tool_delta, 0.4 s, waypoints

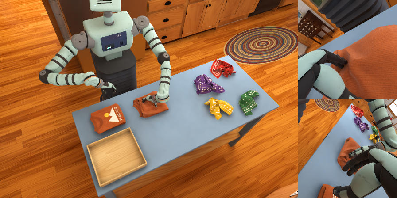R -238 1096 809, 0 100 1, 97 0 23, 33, tips 12 16 104, 18 62 105, 3 63 105. L 44 1229 802, 0 100 0, 89 0 -45, 81, tips 13 11 103, 18 -89 104, 3 -90 105. Base. Camera 2098, 2 82 57, 100 -3 0

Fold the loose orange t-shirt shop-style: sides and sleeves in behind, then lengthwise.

R500500500500499500501t500500500i500500500m500500500 L500500502t500500500i500500500m500500500 B500500500
